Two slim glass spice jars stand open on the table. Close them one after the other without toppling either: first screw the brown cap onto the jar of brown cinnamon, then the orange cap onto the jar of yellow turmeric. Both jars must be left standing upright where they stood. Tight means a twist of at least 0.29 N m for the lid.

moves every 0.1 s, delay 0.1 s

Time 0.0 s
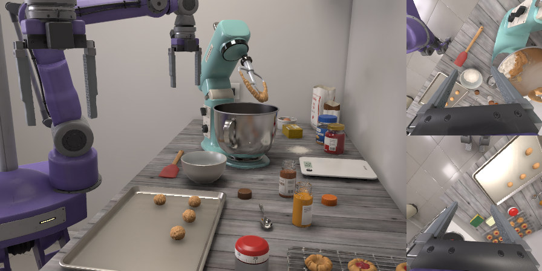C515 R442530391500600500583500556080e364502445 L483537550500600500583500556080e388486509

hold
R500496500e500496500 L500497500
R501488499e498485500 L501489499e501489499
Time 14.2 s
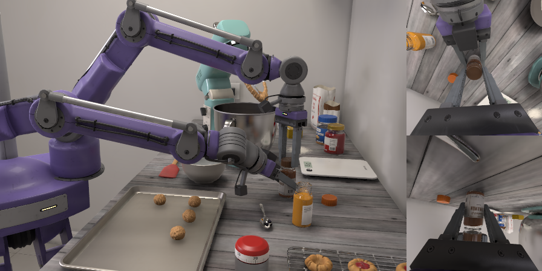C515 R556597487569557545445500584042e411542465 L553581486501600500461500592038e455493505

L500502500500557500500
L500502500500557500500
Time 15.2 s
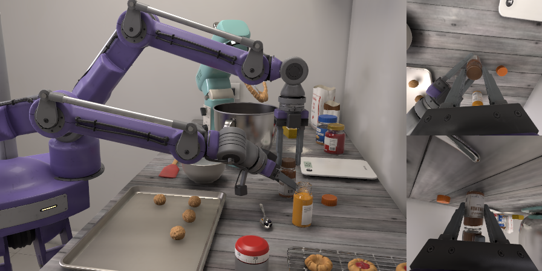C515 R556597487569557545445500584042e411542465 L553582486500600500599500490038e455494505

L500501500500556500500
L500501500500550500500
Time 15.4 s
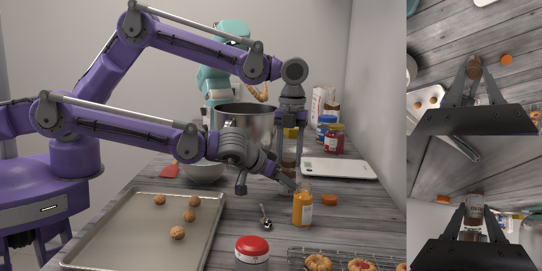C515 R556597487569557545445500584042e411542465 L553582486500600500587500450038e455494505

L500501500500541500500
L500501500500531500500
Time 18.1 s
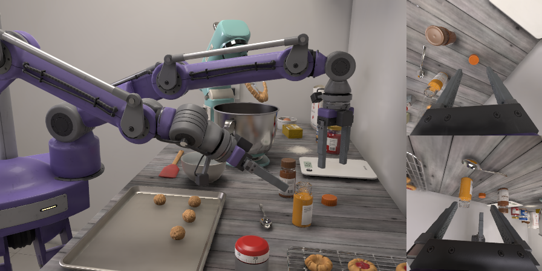C515 R539579447578557523472500596080e395509452 L578581474502600500588499547058e477527499

R513514498 L499521501500482501500
R507507502 L499509500500492500500
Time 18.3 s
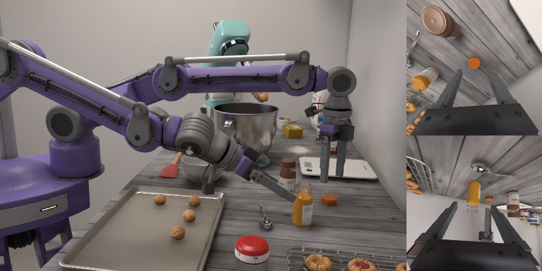C515 R543583443579558520476499597080e398514451 L579589474500600500576500565058e477527499

hold
L500499500500500500500
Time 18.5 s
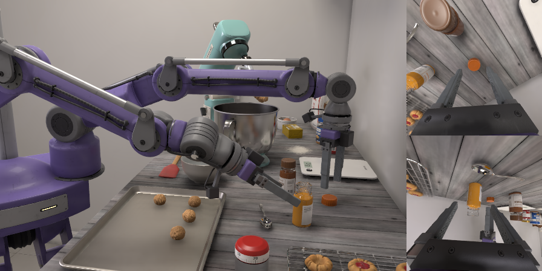C515 R544585443580557519477500597080e399516452 L578591474500600500571500570058e477527499

hold
R500500500
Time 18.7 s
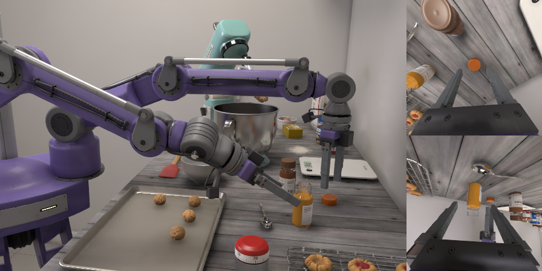C515 R544585444580557519477500597080e399516452 L578591473500600500571500570058e477527499

hold
hold
R504504501 L500507500
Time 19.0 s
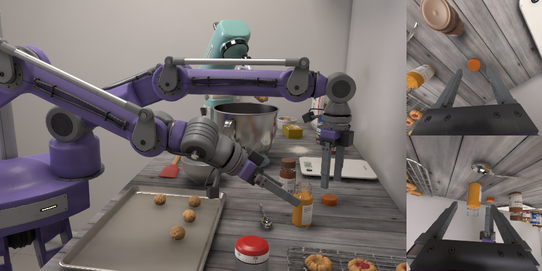C515 R544585444580557519477500597080e399516452 L578591474500600500571500570058e477527499

R509509502 L500515500
R514514504 L501522500
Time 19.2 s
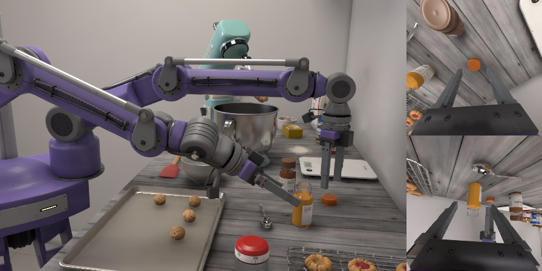C515 R545586444580557519477500597080e400517452 L578592474500600500571500570058e477527499

R517517504 L501524500
R518518504 L500522500
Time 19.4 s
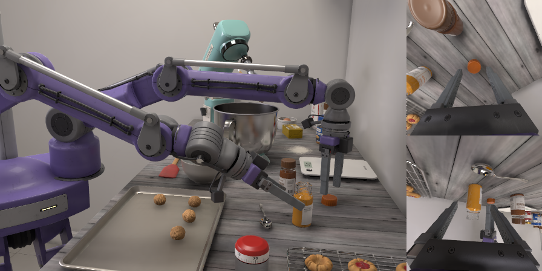C515 R548588444580558519477500597080e402521452 L579596474500600500571500570058e478528499

R517517503 L500516500
R513514503 L500509500
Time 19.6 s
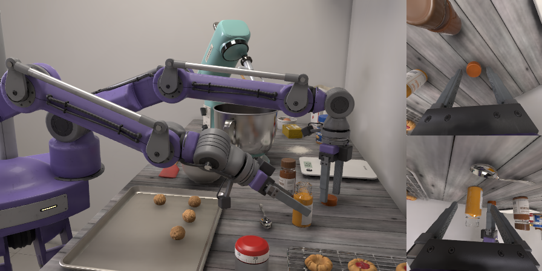C515 R551591445579558519477500597080e405527452 L579600474500600500571500570058e478529499

R509510503
R505505502
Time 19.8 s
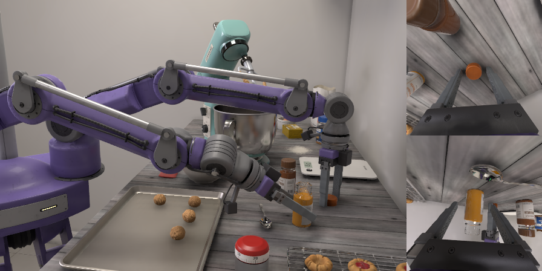C515 R555596446579558519477500597080e407533453 L579603474500600500571500570058e478529499

hold
hold
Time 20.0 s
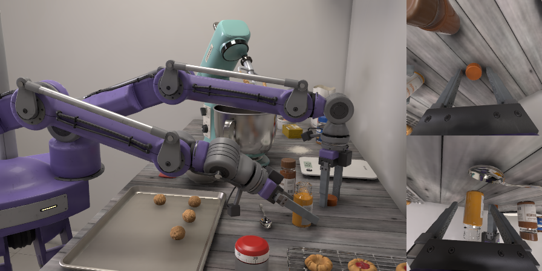C515 R556597446579558519477500597080e408535453 L579603474500600500571500570058e478529499

hold
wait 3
R500500500500501500460 L500500500500500500460
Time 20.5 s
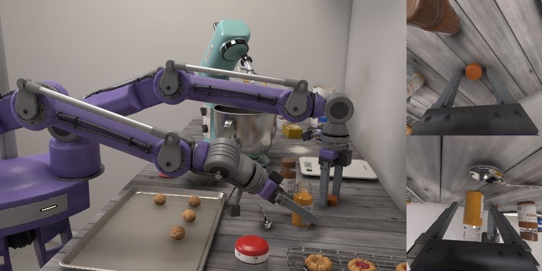C515 R556597446580557519477500597080e408535453 L579603474500600500571500570058e478529499

R500500500500501500460 L500500500500500500460
R500500500500500500460 L500500500500500500460
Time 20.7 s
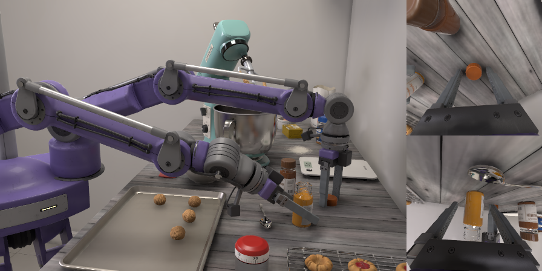C515 R556597446580558518478500597080e408535453 L579603474500600500571500570058e478529499

R500500500500500500460 L500500500500500500460
R500500500500500500460 L500500500500500500461
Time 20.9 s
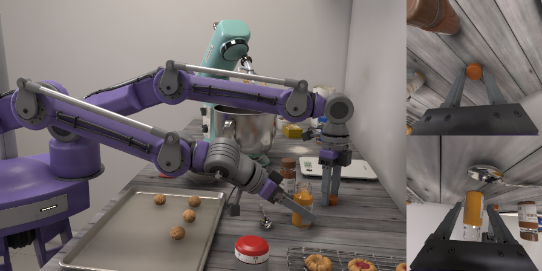C515 R556597446580558519477500597055e408535453 L579603474500600500571500570039e478529499

R500500500500500500460
R500500500500500500490
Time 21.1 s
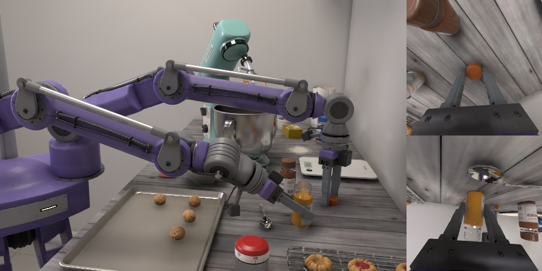C515 R556597446580558518478500597042e408535453 L579603474500600500571500570038e478529499

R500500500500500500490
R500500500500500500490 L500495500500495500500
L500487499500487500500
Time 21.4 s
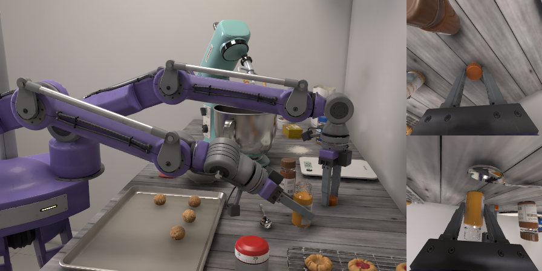C515 R556597446580558518478500597041e408535453 L579603474500600500571500570038e478529499

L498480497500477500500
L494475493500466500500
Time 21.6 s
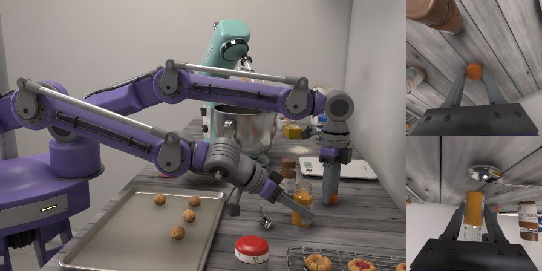C515 R556597446580558519478500597041e408535453 L579601474500600500565500576038e478529499

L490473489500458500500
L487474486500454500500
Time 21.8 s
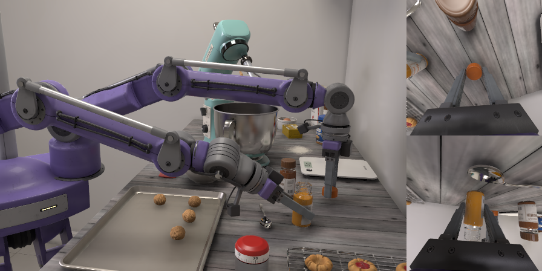C515 R556597446580558518478500597041e408535453 L578596472500600500545500590039e477526498

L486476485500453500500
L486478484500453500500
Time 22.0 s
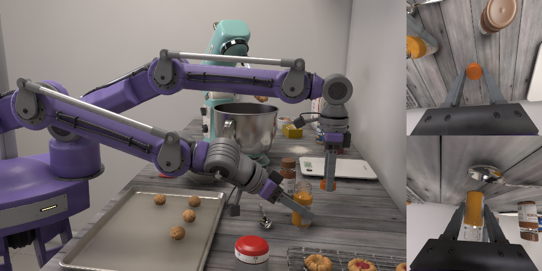C515 R556597446580557519478500597041e408535453 L575590469500600500513500599039e474522497

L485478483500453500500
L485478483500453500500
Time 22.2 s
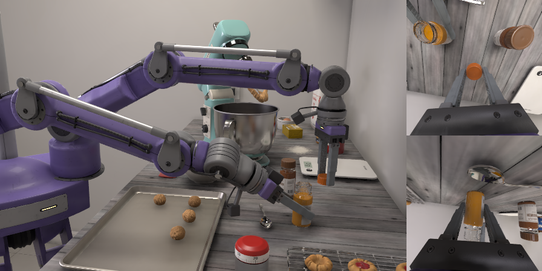C515 R556597446580557518478500597041e408535453 L572585466500600500478500598039e472518496

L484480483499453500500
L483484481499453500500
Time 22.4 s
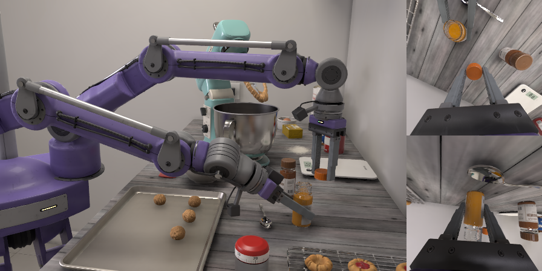C515 R556597446580557519478500597041e408535453 L569582463500600501454500589039e470514495

L482488480500453501500
L481492478500453501500
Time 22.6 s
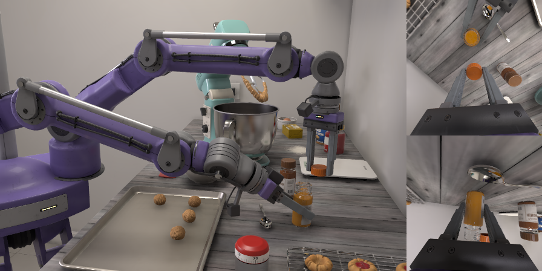C515 R556597446580557518478500597041e408535453 L565577459501600500421500561038e467511494

L480496478500454500500
L480498478500456500500
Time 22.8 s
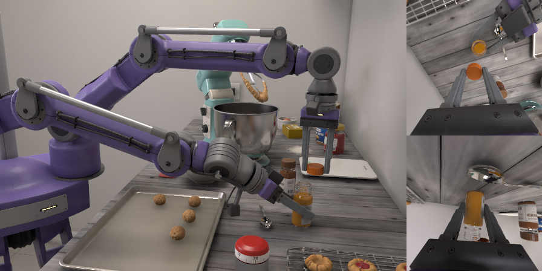C515 R556597446580558519478500597041e408535453 L561575454500600500405500531038e464508492

L483502481500463500500
L488506487500474500500
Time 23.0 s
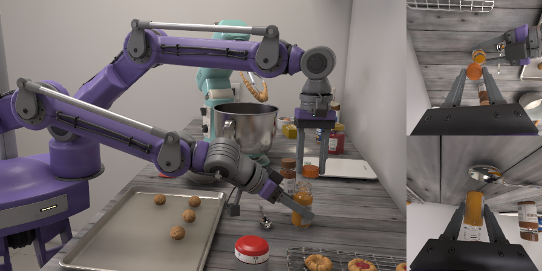C515 R556597446580557519478500597041e408535453 L556574449500600500400500499038e461505491

L494506493500486500500
hold
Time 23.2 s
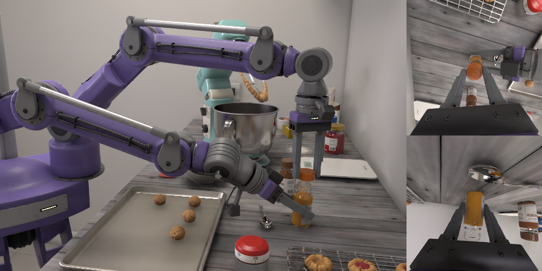C515 R556597446580557519478500597041e408535453 L554576446500600500402500478038e460504490

L500501499500499500500
hold
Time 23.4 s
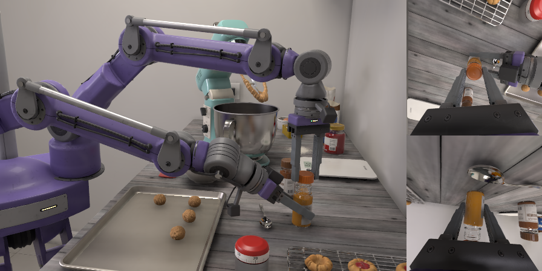C515 R556597446580558519478500597041e408535453 L553576445500600500403500474038e459504489

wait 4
L499502501
L499503502
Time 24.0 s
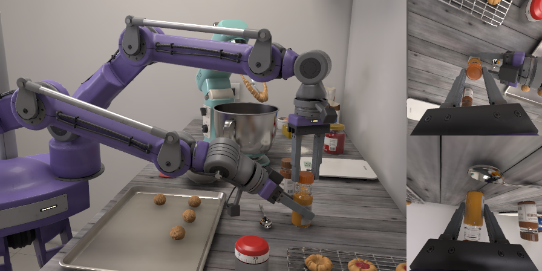C515 R556597446580558519478500597041e408535453 L553576445500600500404500474038e459504489

L499504501
L500504500
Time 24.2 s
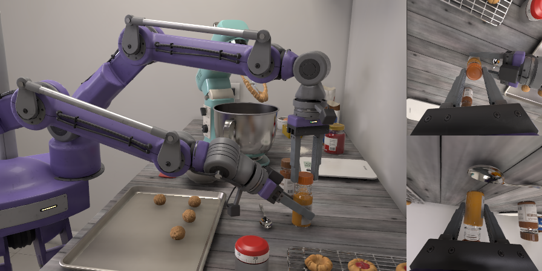C515 R556597446580558519478500597041e408535453 L553577446500600500404500474038e459504490

L500505500
L500506500
